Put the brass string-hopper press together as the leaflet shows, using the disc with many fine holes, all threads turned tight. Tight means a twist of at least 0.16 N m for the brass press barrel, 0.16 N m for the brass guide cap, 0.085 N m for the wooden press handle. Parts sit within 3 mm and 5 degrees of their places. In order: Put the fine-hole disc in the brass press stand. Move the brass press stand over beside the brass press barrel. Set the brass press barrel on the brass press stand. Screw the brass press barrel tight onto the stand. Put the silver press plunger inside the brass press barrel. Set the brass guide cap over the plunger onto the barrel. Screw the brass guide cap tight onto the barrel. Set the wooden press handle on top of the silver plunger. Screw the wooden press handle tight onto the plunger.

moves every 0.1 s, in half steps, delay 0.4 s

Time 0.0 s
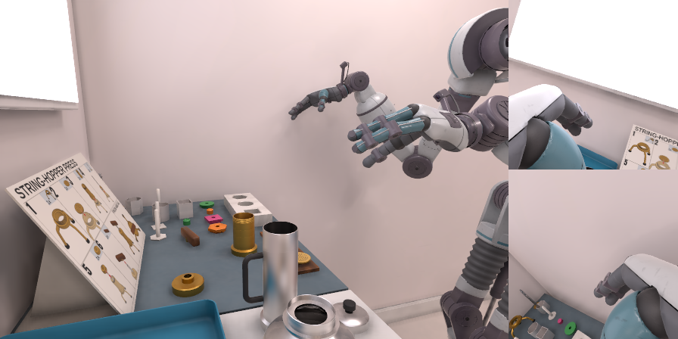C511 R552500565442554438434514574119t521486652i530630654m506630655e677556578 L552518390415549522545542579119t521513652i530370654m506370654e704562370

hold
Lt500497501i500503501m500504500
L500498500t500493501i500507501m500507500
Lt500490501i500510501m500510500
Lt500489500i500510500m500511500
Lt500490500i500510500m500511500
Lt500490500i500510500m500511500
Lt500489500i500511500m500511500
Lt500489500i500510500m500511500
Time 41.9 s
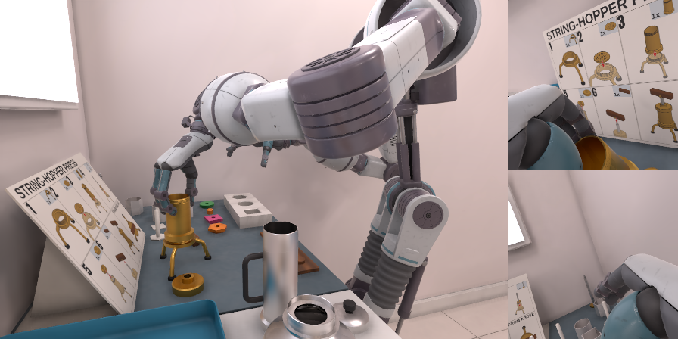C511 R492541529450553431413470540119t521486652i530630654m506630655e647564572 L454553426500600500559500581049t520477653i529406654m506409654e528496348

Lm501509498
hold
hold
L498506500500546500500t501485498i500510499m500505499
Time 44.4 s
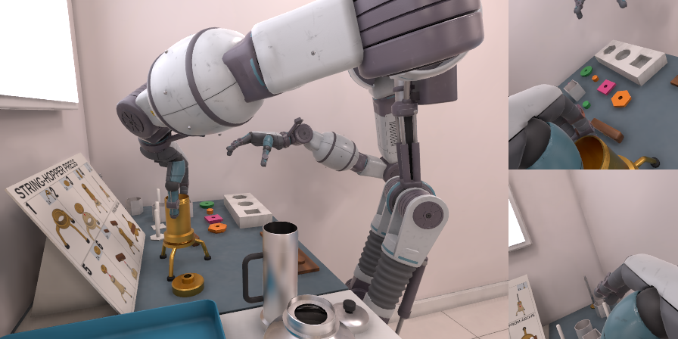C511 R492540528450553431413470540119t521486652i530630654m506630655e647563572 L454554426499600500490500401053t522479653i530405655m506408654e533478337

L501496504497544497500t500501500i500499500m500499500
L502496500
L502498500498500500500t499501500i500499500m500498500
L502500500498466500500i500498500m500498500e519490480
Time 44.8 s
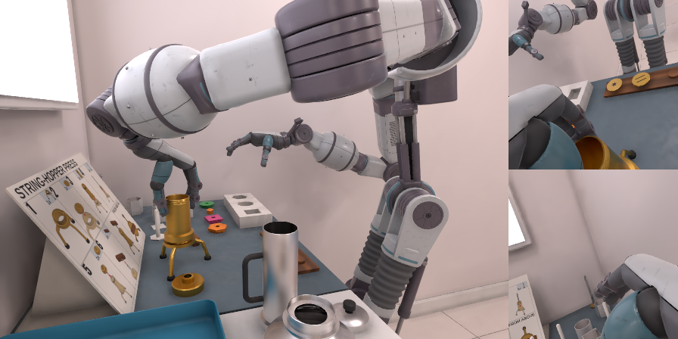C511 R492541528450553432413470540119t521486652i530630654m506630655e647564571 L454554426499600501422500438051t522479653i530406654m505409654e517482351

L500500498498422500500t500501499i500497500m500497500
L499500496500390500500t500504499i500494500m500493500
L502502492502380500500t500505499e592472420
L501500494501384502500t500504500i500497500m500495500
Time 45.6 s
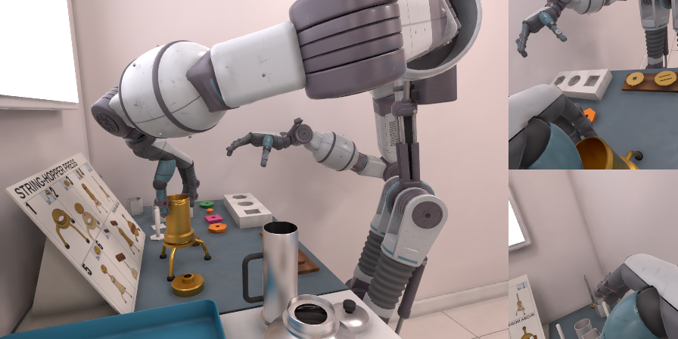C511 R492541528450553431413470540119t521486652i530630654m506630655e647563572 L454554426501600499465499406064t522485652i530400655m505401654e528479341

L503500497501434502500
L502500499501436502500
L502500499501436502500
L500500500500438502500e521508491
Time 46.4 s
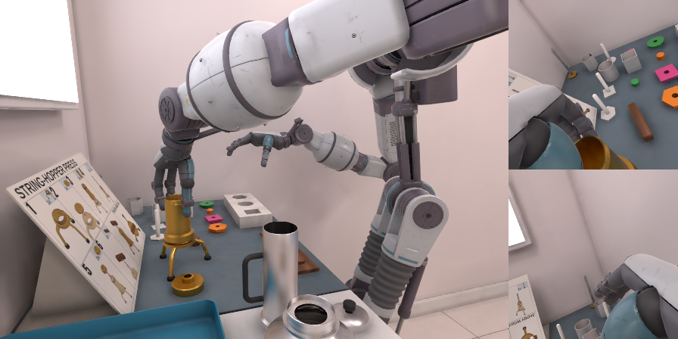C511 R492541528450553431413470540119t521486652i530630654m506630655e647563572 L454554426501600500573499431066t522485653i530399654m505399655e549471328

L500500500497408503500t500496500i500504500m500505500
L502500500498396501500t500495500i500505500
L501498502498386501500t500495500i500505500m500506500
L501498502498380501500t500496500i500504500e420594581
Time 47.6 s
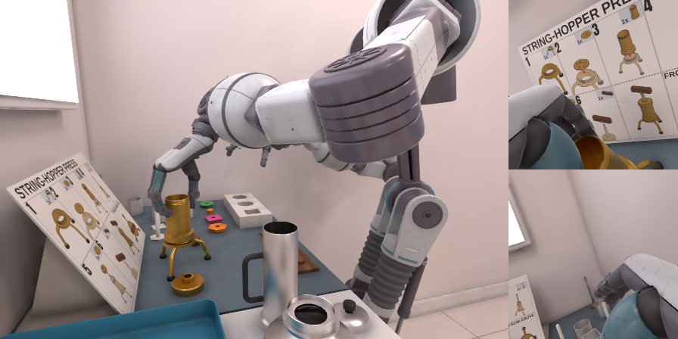C511 R492541529450553431413470540119t521486652i530630654m506630655e647563572 L454554426500600500580499560050t522477653i530406654m506407654e537494340

L499502498504584499500t499497500i500504500m500501500
L499502498504576499500t499498500i500502500
L499500498502570499500m501500500e504470491
L499500498502566500500t499498500
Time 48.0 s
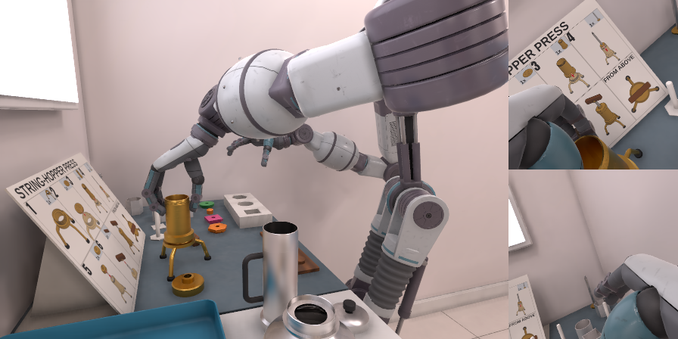C511 R492540528450553431413470540119t521486652i530630654m506630655e647563572 L454554426501600499600499496050t523477653i530406655m506408654e546481331

L498500500502564500500t499499500
L498500500502564499500i500502500
L498500500502566499500
L498500500500568498500
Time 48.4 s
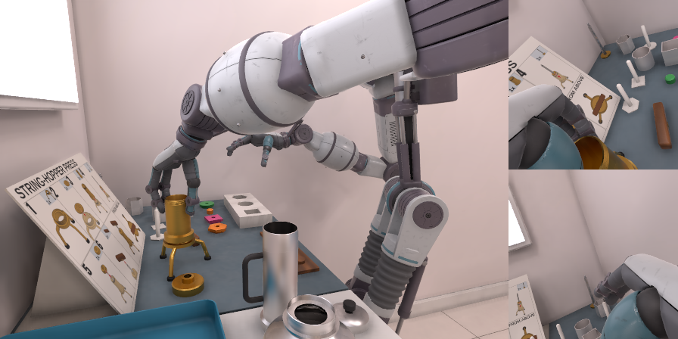C511 R492541528450553431413470540119t521486652i530630654m506630655e647564572 L454554426500600499581499441052t522479653i530405655m506407655e549473328

L498500501500570498500
L499500504500578498500m499500500e451522531
L499500504500588498500
L499498504500600498500i500501500
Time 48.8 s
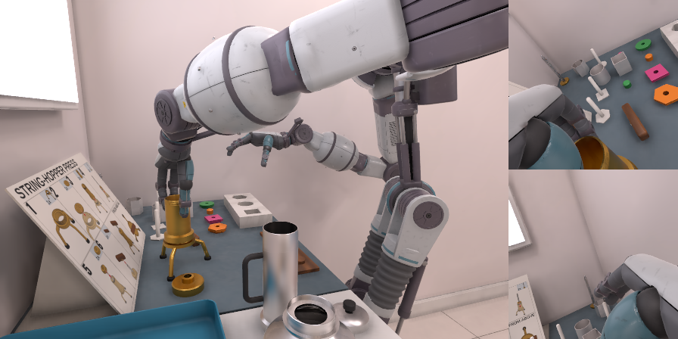C511 R492540528450553431413470540119t521486652i530630654m506630655e647564572 L454554426500600500547500412053t522479654i530405655m506407655e546475330

L499500504500612498500e413536569
L499500504499620498500
L499498506499622498500
L501500506497596497500t500499500e426514568
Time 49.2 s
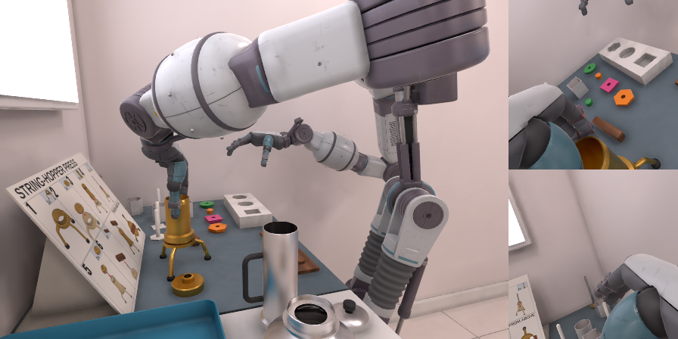C511 R492540528450553431413470540119t521486652i530630654m506630655e647563572 L454554426499600500494500400053t522480654i530406655m505407655e535481337

L501496504497552497500t500499500
Lt500501500i500499500m500499500
hold
Lt500501500i500498500m500498500
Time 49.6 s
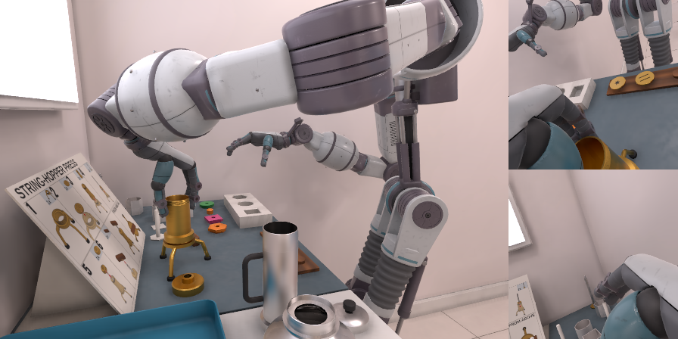C511 R492541528450553432413470540119t521486652i530630654m506630655e647563571 L454555426499600502424501435053t522481654i530406655m505407655e519486351

Lt500501500i500498500m500498500
Lt500505500i500494500m500494500
Lt500505500i500494500m500493500
Lt500503500
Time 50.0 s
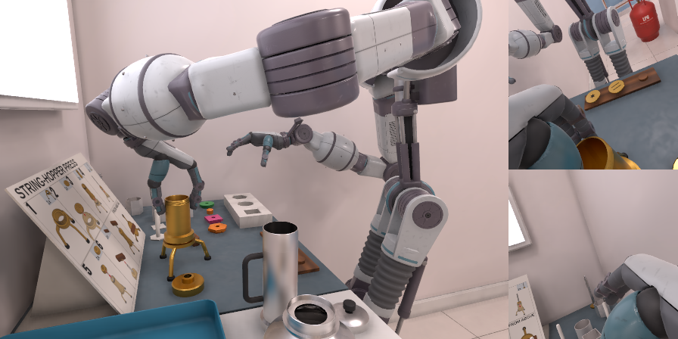C511 R492540528450553431413470540119t521486652i530630654m506630655e647563572 L454554427500600500416500446056t522482654i530405655m505407655e517485353

L500500498500494500500t500500499
L499500496500456500500t500499500
L498500493500412500500t500499500
L498500491500384502500
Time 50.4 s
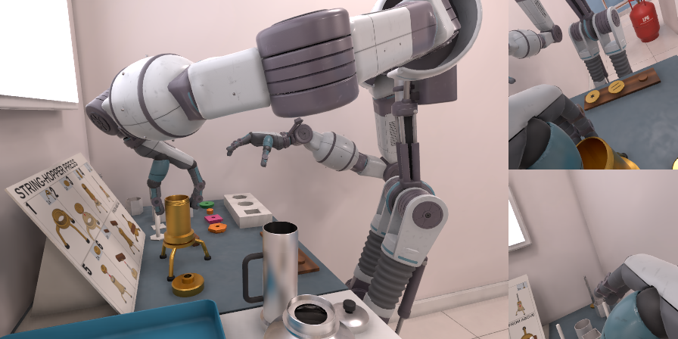C511 R492541528450553431413470540119t521486652i530630654m506630655e647563572 L454554427500600500416500446066t521486654i530399655m505400655e517485353

L500500492501380502500e592466420
L501500496503386503500e588458427
L499498498503396503500i500501500
L500500500503408503500
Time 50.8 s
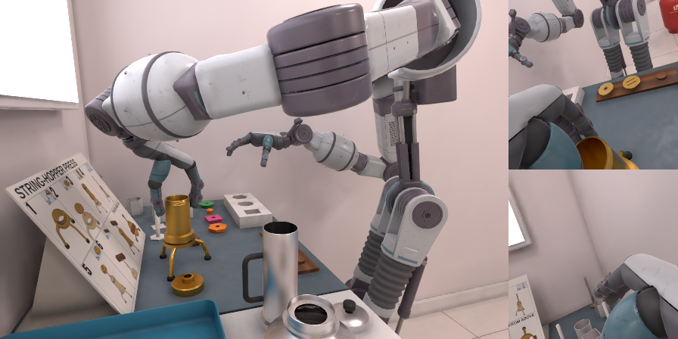C511 R492541528450553431413470540119t521486652i530630654m506630655e647563572 L453554426501600499443499418067t521486653i530398655m505399655e526484344

L500500498501420502500
L502502499501430502500
L500498498501434502500
L500500500501436502500
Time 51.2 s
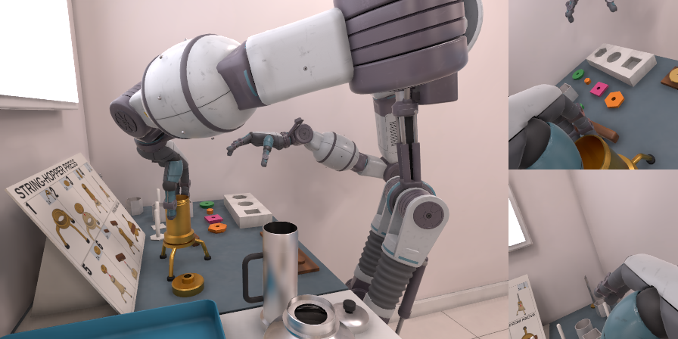C511 R492540528450553431413470540119t521486652i530630654m506630655e647563572 L453554425501600499514499401066t522485653i530399655m505399655e541476332

L502500500501436502500
L502500500501436502500e522516493
L502498500500436502500e519534498
L502502500500430502500
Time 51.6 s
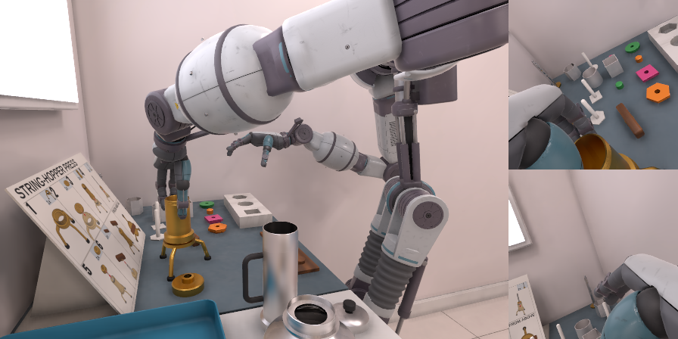C511 R492540528450553431413470540119t521486652i530630654m506630655e647563572 L453554425501600499559499419066t522485654i530399655m505399655e548472328

L500500502499422504500
L500500502499414504500t500498500i500502500m501502500
L501500502498400501500t500495500i500505500m501505500
L500500502498388501500m500505500
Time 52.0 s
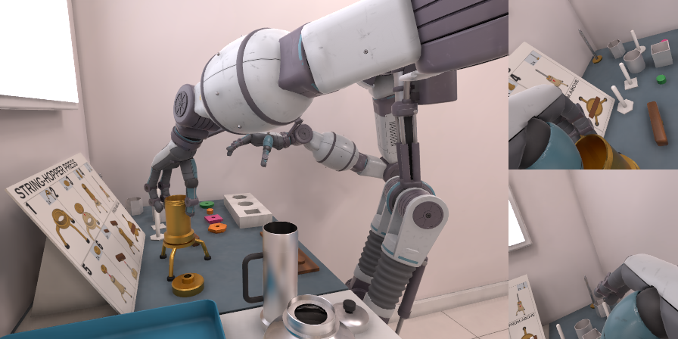C511 R492541528450553431413470540119t521486652i530630654m506630655e647563572 L454554425502600500585499448066t522485654i530399655m505399655e551475328

L501500502498380501500t500496500i500505500m500505500
L503500505496388501500t500496500m500504500
L501498504496428499500i500503499m500501499
L500500502494482499500t501488498i500508498m500503499
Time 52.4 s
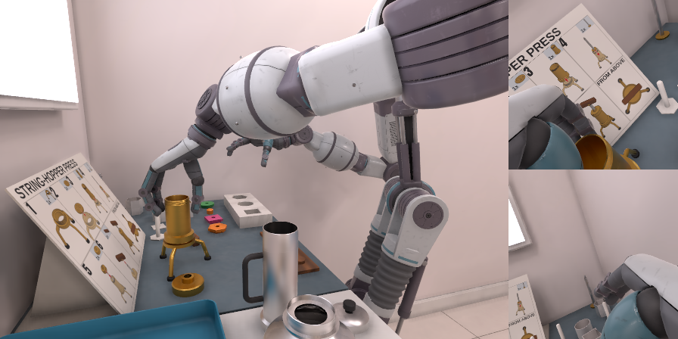C511 R492540528450553431413470540119t521486652i530630654m506630655e647563572 L454554425501600501599499514060t522483654i530402655m506402655e545489334

L499500498496546499500t501480496i500514497m500505498
L499502498498592500500t502482497i500511498m500504499
L499502496500616500500t502484498i500512499m500504500
L499502496502618500500t501488498i499509499m500502500
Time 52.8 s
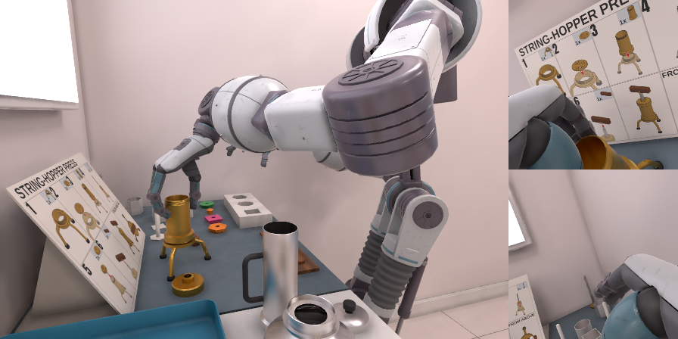C511 R492541528450553431413470540119t521486652i530630654m506630655e647564572 L454554425500600502573499569054t521480654i530406655m506406654e536502345

L497502495502604500500t500491499i499508499m500501500
L497502497504590499500t499494499i499506499m500499500
L499502498504580499500t499496500i500505500e517448480
L499502498504574499500t499497500i500504500m500498501e503452486
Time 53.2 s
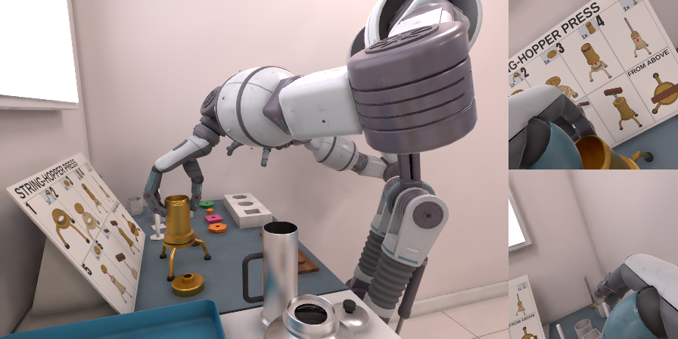C511 R492540528450553431413470540119t521486652i530630654m506630655e647563572 L454554425501600499599500514050t522478653i530406655m506409654e547487333

L499500498502568499500t499498500e491456494
L499502498502564499500t499499500i500504500
L499498498502564499500i500504500
L500502500500566498500t499500500e479502509
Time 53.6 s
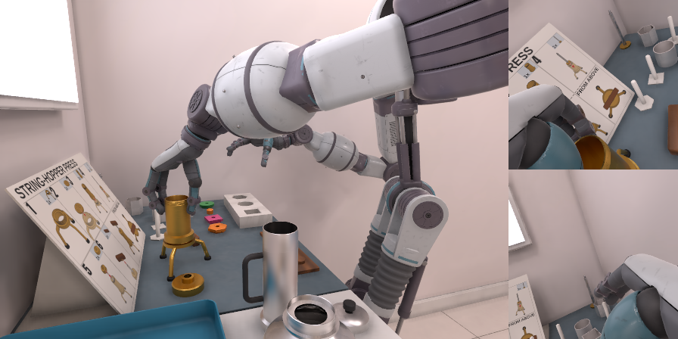C511 R492541528450553431413470540119t521486652i530630654m506630655e647563572 L454554425500600499589500455051t522479653i530406655m506408654e551477328

L500500500500566498500
L500500502500568498500i500504499
L500500502502576499500t501500500
L500500502500586498500
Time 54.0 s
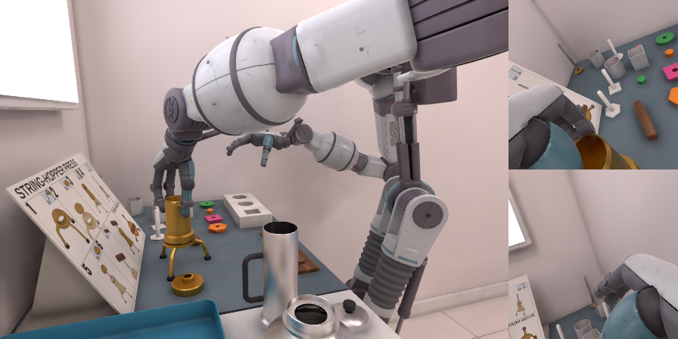C511 R492541528450553431413470540119t521486652i530630654m506630655e647563572 L453555425500600500561500421053t521479653i530405655m506407655e548474329

L500500502500594498500t501498500
L501500502499606498500t500496500i500505500m500501500e419536562
L501500502499616498500t500495499i500506499
L501498502498620500500
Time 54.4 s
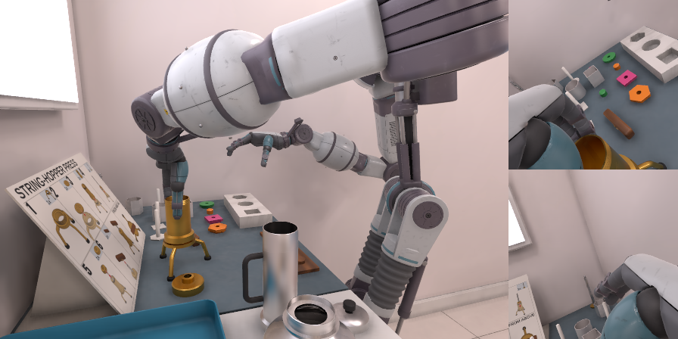C511 R492541528450553431413470540119t521486652i530630654m506630655e647563572 L453555425499600500516500401053t521479653i530405655m506407655e540479334

L501500502498610500500t501497500i500504500e418518575
L500496500496570499500t500499500i500501500
L500496500496518499500t500500501i500499500m500499500
L500498498496454499500i500499500m500498500
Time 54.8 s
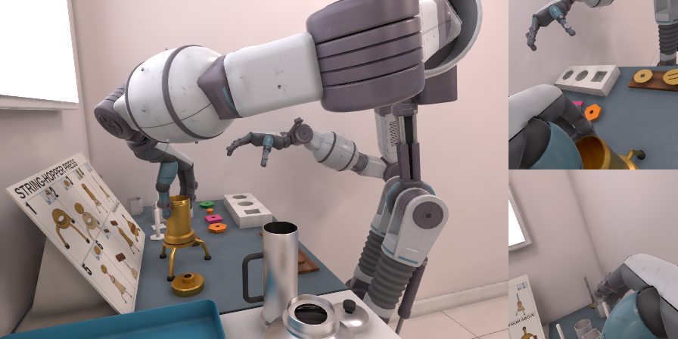C511 R492540528450553432413470540119t521486652i530630654m506630655e647563571 L454555426499600501454500411052t521479653i530405655m506407655e528484343

L501500496498408500500t500501500i500498500
L499502494500384500500i500498500m500498500e582476425
L499500496502380500500t500503499i500496500m500496500
L499498498502386500500t500505500i500495500m500493500
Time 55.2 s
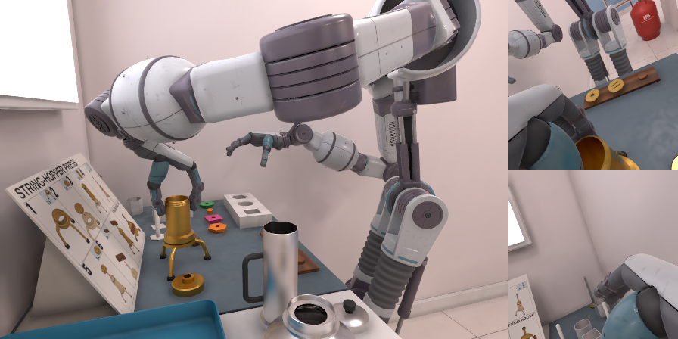C511 R492541528450553431413470540119t521486652i530630654m506630655e647563572 L453555426499600501419500442054t521480654i530405655m506407655e520487350

L500500498501396502500i500496500
L500500498501408502500t501503500i500498500
L500500498503420503500
L500500498503428503500
